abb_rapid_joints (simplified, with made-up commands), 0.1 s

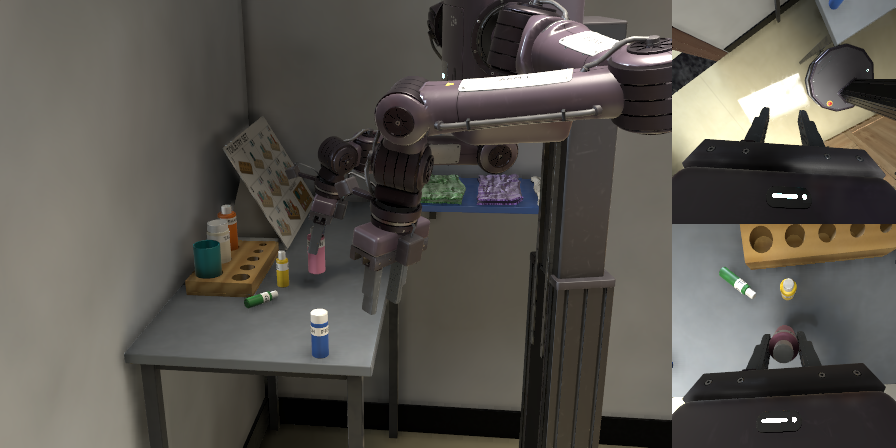R joints -23 10 -3 121 -22 -82 42, 375 -219 106, 25 -6 -97, -22 -97 0, 36. L joints 103 104 -114 131 -74 -6 66, 306 360 233, 11 -13 -98, -76 -65 0, 41. Torso joints 870. Base. Camera 440 1358 688, -7 -94 -32, -100 8 -2
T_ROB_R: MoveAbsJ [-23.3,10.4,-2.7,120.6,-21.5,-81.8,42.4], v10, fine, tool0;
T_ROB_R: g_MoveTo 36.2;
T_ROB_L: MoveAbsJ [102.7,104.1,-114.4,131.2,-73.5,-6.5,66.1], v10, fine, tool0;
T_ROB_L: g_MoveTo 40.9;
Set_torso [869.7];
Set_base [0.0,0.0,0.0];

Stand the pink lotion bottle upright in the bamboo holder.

T_ROB_R: MoveAbsJ [-18.8,7.3,-2.8,121.2,-22.0,-87.3,40.9], v300, fine, tool0;
T_ROB_R: g_MoveTo 30.5;
